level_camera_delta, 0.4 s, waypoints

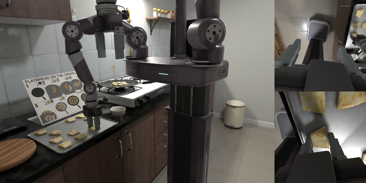R -248 438 913, 0 100 0, -84 0 54, 42. L -92 40 630, 0 100 0, -68 0 74, 94. Base. Camera 464, -1 26 97, 100 4 0

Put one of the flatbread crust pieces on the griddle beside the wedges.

R521378584500539500496 L500500500500500500500
